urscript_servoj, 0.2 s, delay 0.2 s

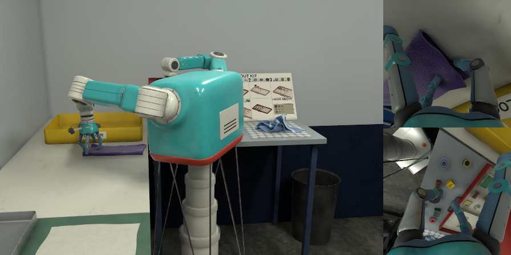R joints 73 89 -55 139 -75 89 -37, 307 -304 160, 0 1 -100, 26 -97 -1, 25, tips 0 -20 123, 96 0 108, 0 19 123, -96 0 109. L joints 97 18 -102 58 -66 68 83, 533 33 14, -5 -3 -100, 87 50 -6, 36, tips 0 25 123, 96 0 109, 0 -25 122, -96 0 108. Torso joints 379. Base. Camera -633 1341 573, 43 -86 -26, -89 -45 0
servoj([1.2673, 1.5601, -0.9519, 2.4252, -1.3044, 1.5537, -0.6530]) # right
rq_move(204) # right
set_thumb([0.000, -0.020, 0.123]) # right
set_index([0.096, 0.000, 0.108]) # right
set_middle([0.000, 0.019, 0.123]) # right
set_ring([-0.096, 0.000, 0.109]) # right
servoj([1.6984, 0.3150, -1.7841, 1.0129, -1.1493, 1.1947, 1.4444]) # left
rq_move(181) # left
set_thumb([0.000, 0.025, 0.123]) # left
set_index([0.096, 0.000, 0.109]) # left
set_middle([0.000, -0.025, 0.122]) # left
set_ring([-0.096, 0.000, 0.108]) # left
set_torso([0.379])
set_base([0.000, 0.000, 0.0000])

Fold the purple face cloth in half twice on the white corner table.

servoj([1.2681, 1.5575, -0.9524, 2.4226, -1.3044, 1.5554, -0.6531]) # right
servoj([1.6913, 0.3070, -1.7877, 1.0023, -1.1501, 1.1972, 1.4407]) # left
rq_move(195) # left
set_thumb([0.000, 0.021, 0.123]) # left
set_index([0.097, 0.000, 0.108]) # left
set_middle([0.000, -0.022, 0.123]) # left
set_base([0.000, 0.000, 0.0001])
